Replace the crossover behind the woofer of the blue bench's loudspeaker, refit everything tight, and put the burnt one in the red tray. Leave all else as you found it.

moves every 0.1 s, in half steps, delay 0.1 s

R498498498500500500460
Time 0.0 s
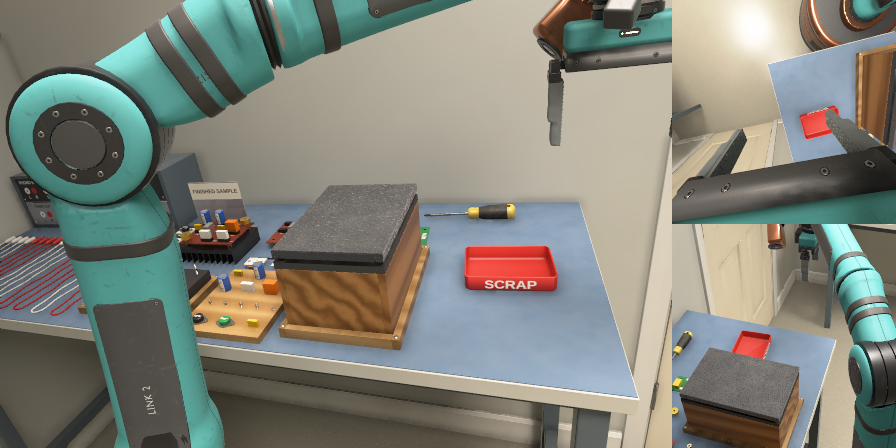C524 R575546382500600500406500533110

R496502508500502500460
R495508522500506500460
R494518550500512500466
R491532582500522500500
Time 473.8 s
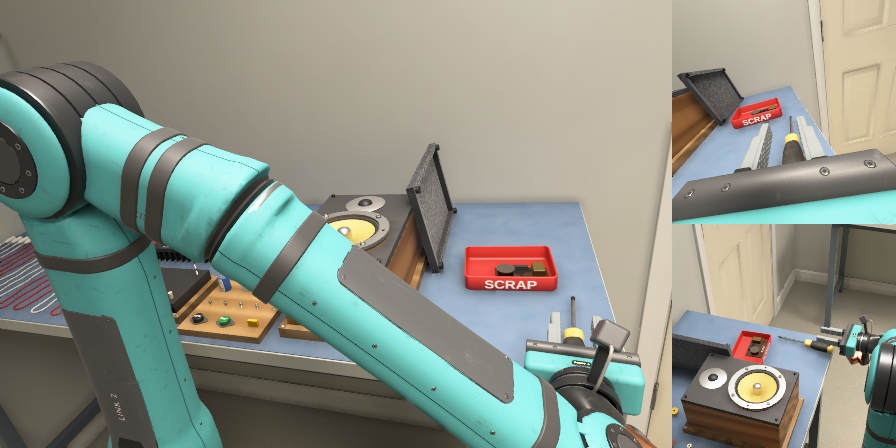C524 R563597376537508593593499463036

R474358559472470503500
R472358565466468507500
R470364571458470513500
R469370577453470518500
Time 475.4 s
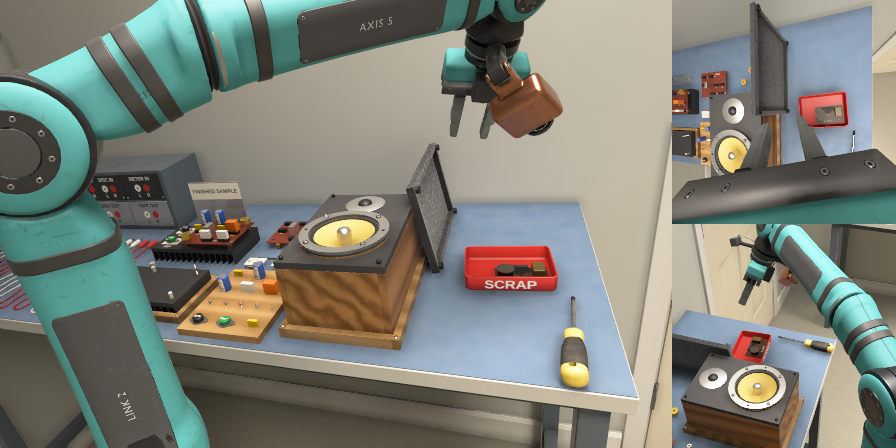C524 R546552435488591539597518486036

R463498645453514482500
R465498647457514477500
R465498649463516473500
R465498649469514473500
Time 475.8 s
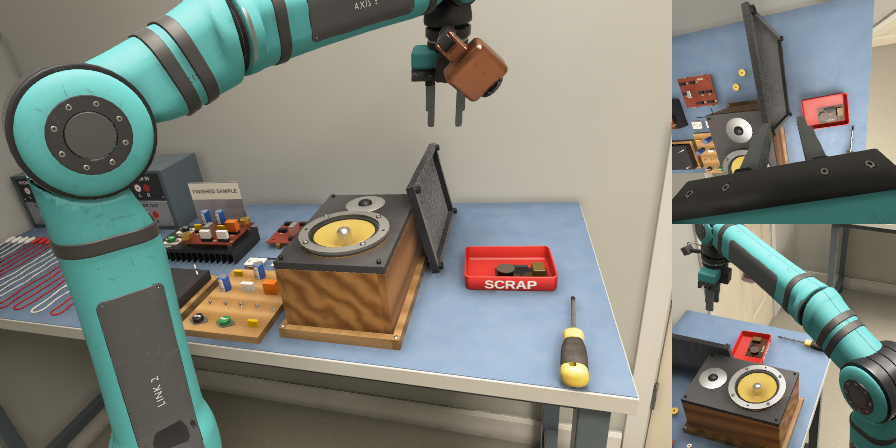C524 R541552460499599511597504475036

R467498647475512473500
R469502637481510473500
R472518607487508478500
R476536569493506484500
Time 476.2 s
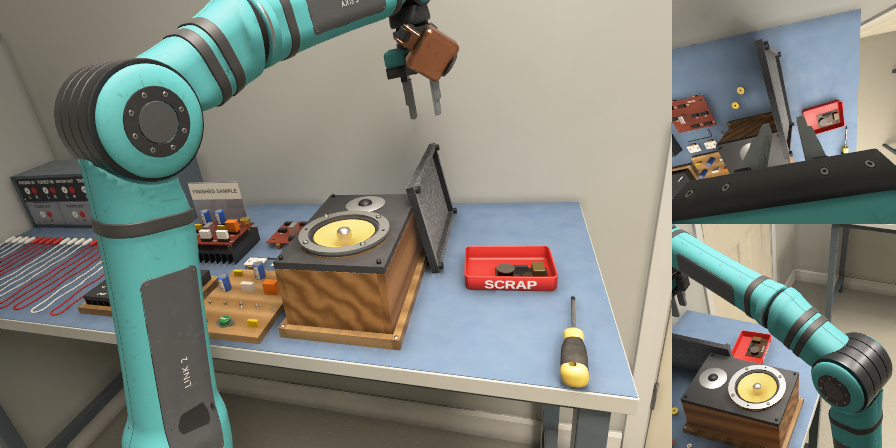C524 R537552479511599497594489469036

R485544527
R492546498
R496532488500500498500
hold
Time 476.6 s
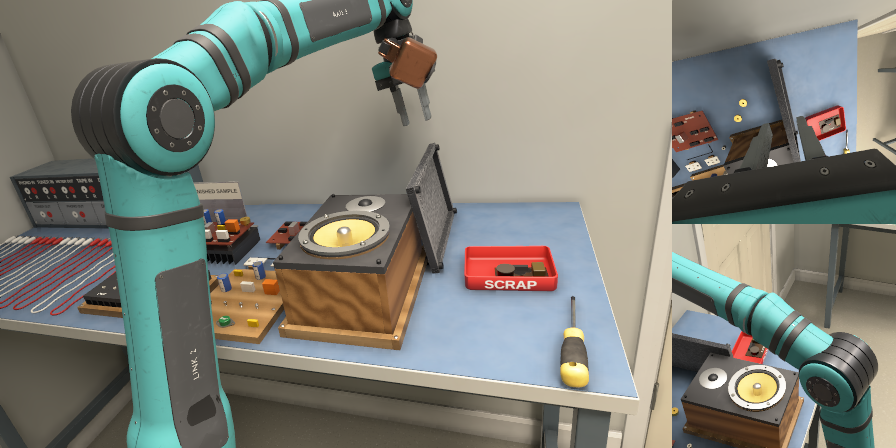C524 R535558487517598494593482467036

hold
hold
R498498498
hold
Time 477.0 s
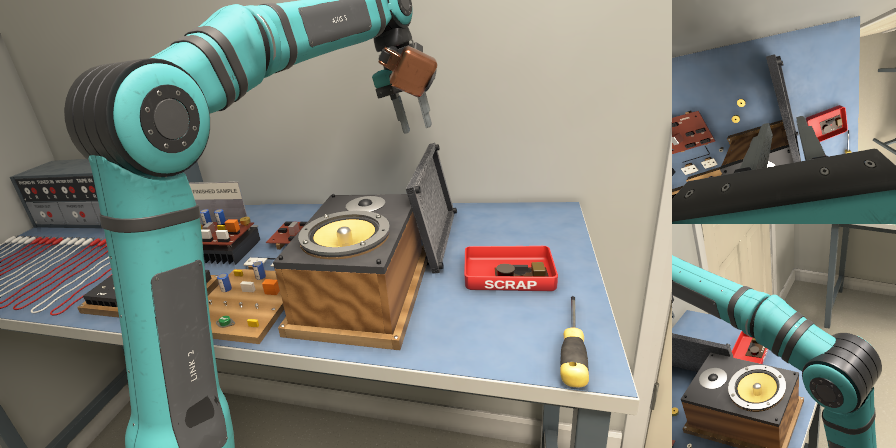C524 R535561486518598494593481467036

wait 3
R498508490
R495518478
R493536462
R490548450
R492558448
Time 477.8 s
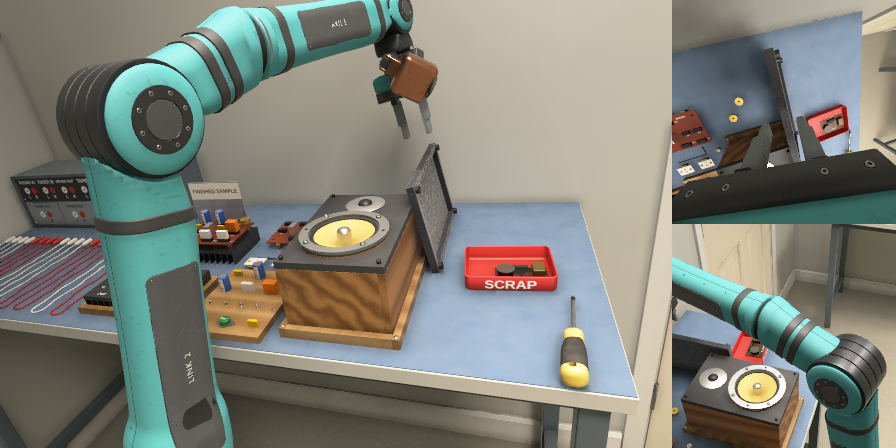C524 R534564483518598494593481467036

R494562452
R499560462
R501554472
R501546484
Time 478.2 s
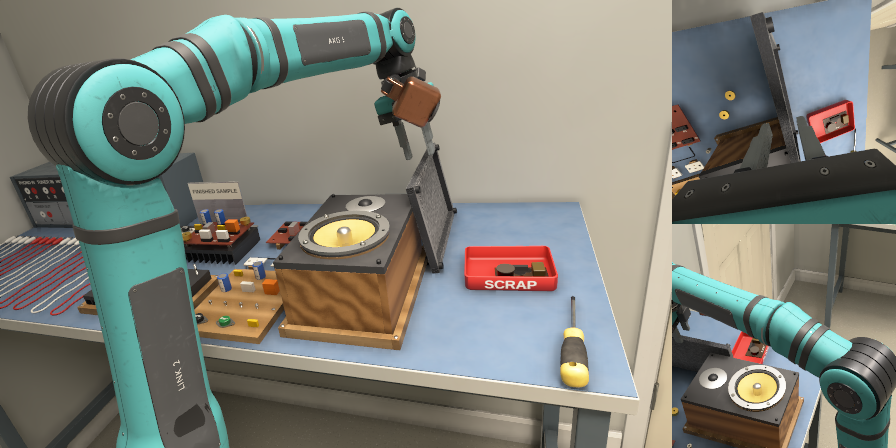C524 R534574476518598494593481467036

R502536490
hold
R500510496
hold
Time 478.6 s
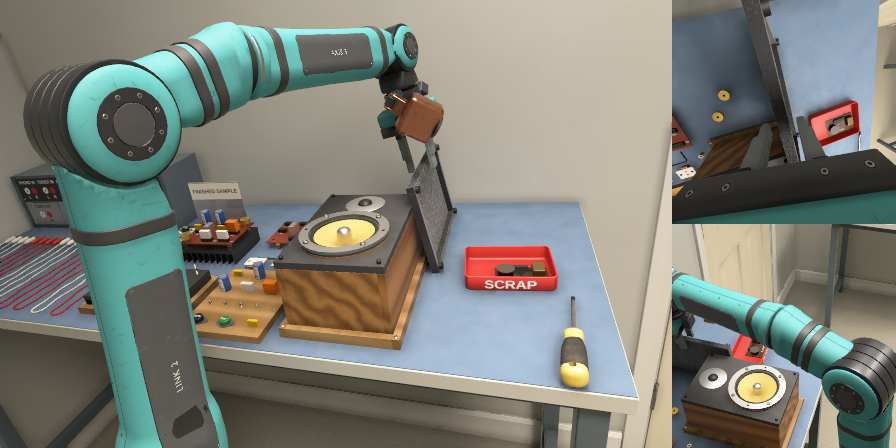C524 R534579475518598494593481467036

hold
R498498498500500500465
hold
hold
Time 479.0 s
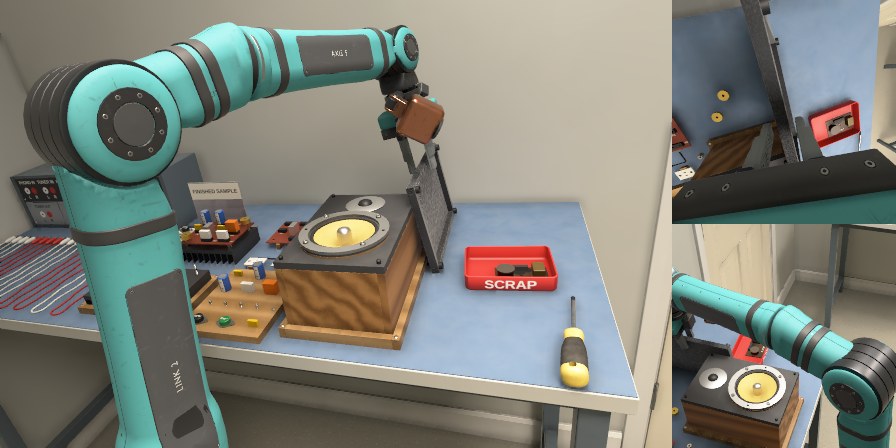C524 R534579475518598494593481467021

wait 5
R502484498
R506468496
R512446494
R516430491
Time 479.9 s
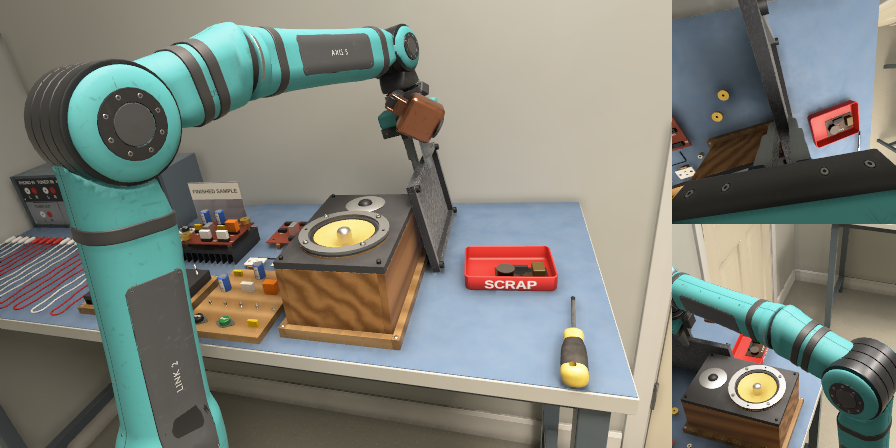C524 R535578475518598494593481467014

R520408491
R522390491
R516376487500498498500
R503370484500492496500
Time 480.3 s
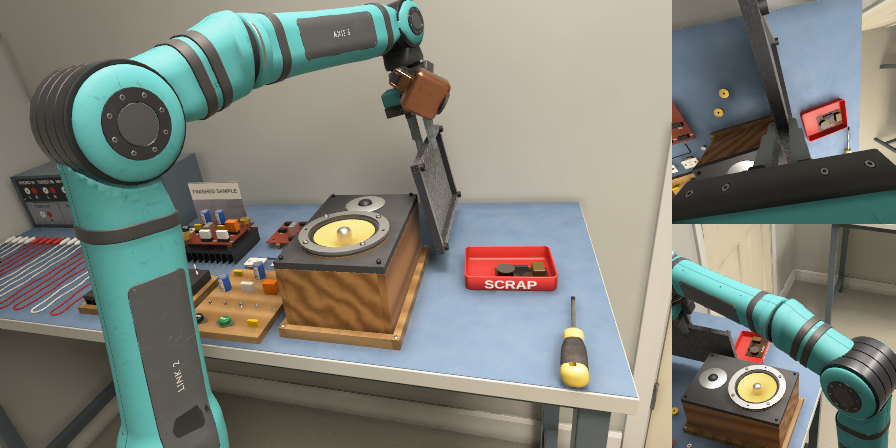C524 R538564473517598494593482467014

R481366475496478490500
R459364467491460482500
R439364462483446477500
R427366458477434473500
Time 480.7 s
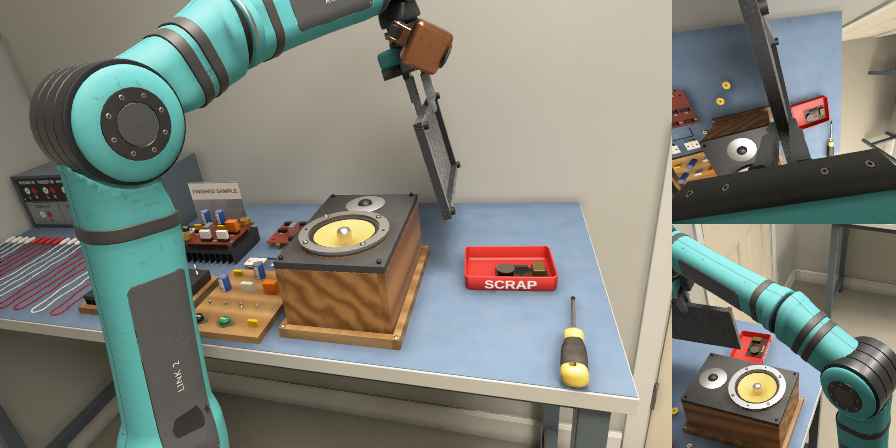C524 R537548471521598494594478476014

R421370457471428471500
R421378457465424471500
R423392457457422471500
R425410458451422474500
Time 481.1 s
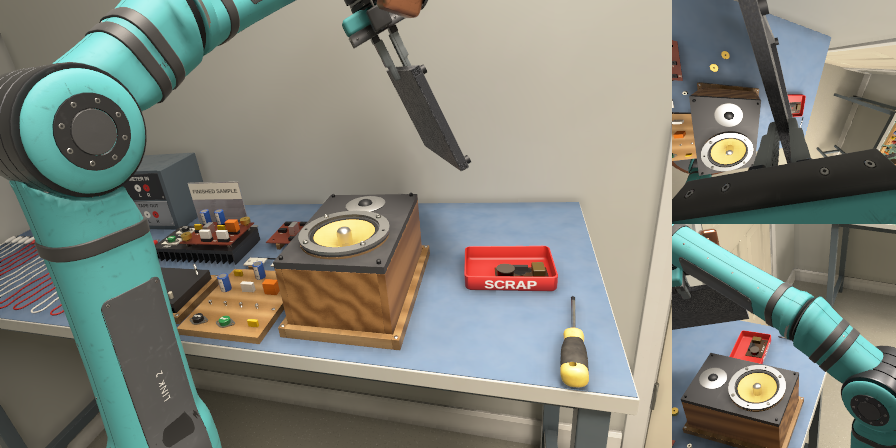C524 R526528465537592491592464513014

R429432460443424478500
R433452460439426480500
R437472462433430484500
R441488462430434486500
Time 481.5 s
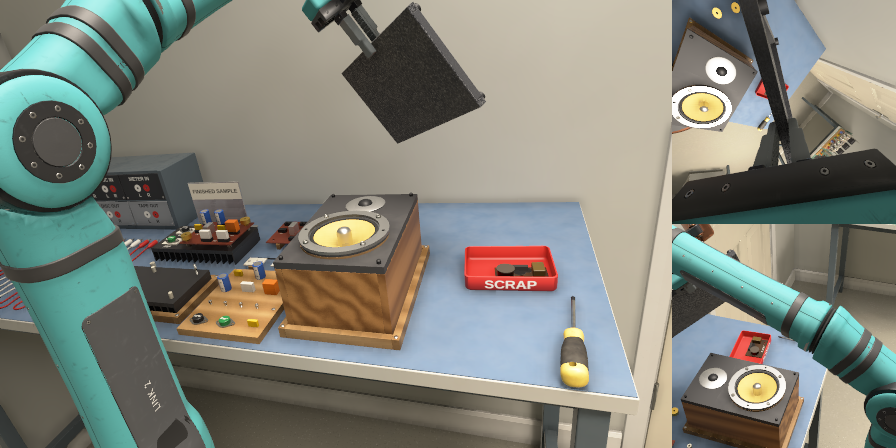C524 R515517459553583484574464557014

R445504464426438490500
R447518466424442493500
R449532468420444495500
R449544468418446495500
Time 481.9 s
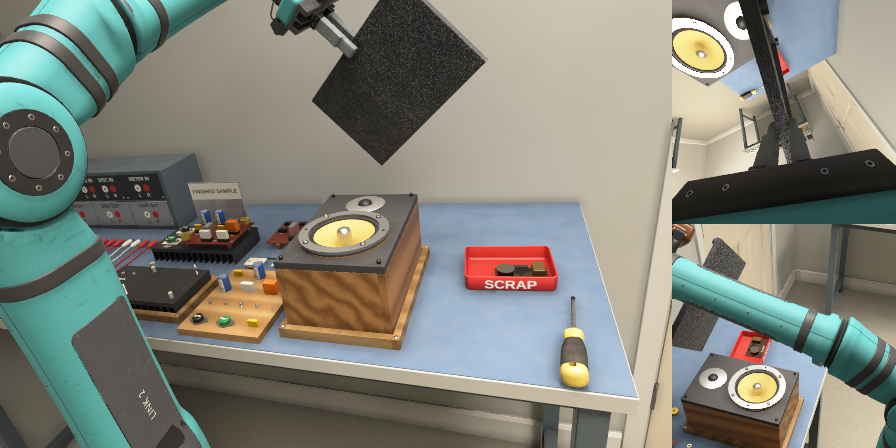C524 R506517454565571473544493589014

R451556468416450497500
R453566470414452499500
R453576470414456499500
R453582472412458499500
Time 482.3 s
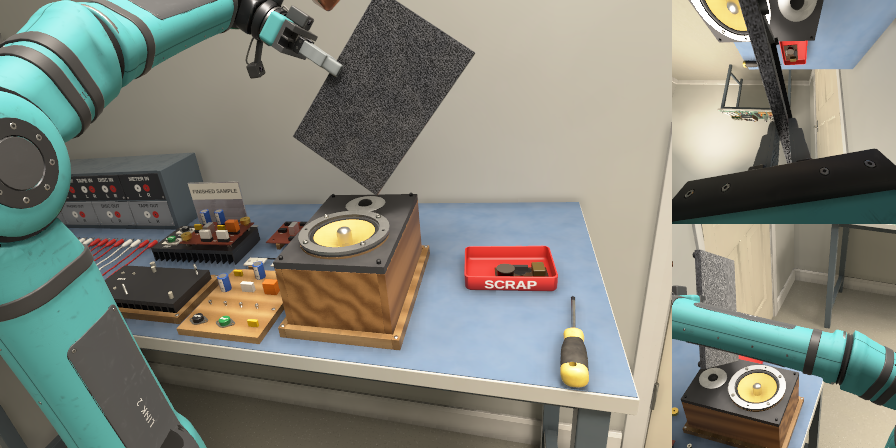C524 R499524450573558465523528593014

R453586472412460499500
R453588472410462499500
R451592472410464497500
R449596474408464497500
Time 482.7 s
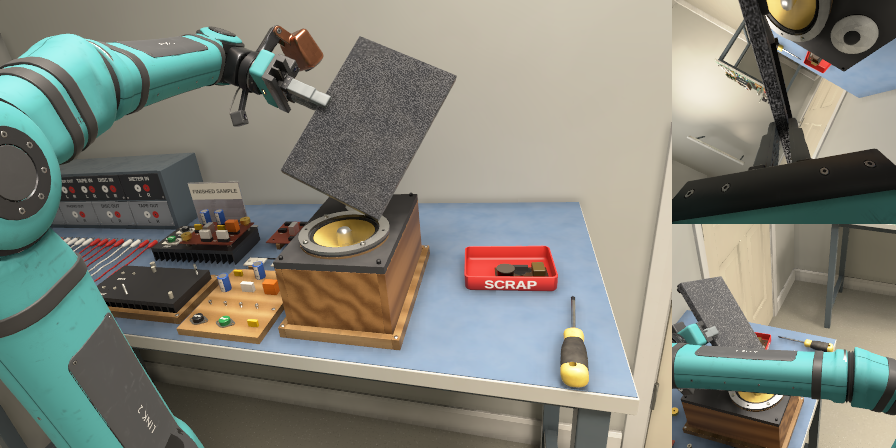C524 R493537446582541459504567574014

R447602474408466495500
R445604474410468495500
R449604474418472493500
R455598477430476492500
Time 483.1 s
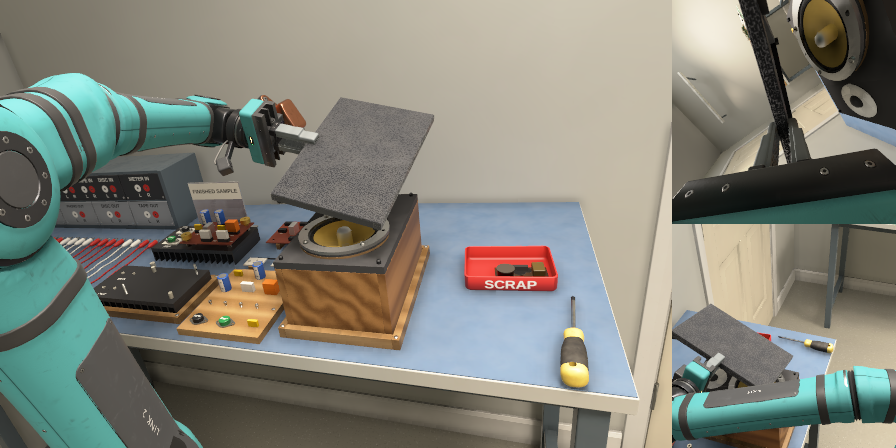C524 R484554443591517461494596529014

R465584483452484494500
R478568489472490495500
R488558492
R494552494
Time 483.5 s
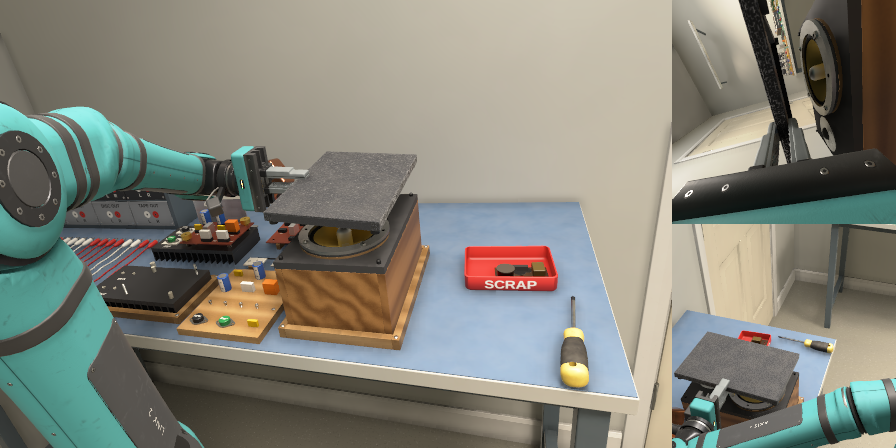C524 R479565441594506466495600504014

R496546496498500498500
R498540496
R498528498
R500516498500500498500
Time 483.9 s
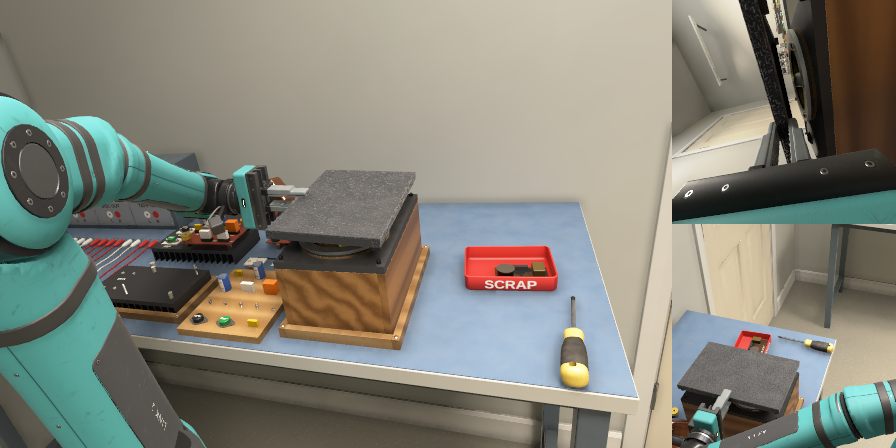C524 R478574440594504467496600501014

hold
R500500498
hold
hold
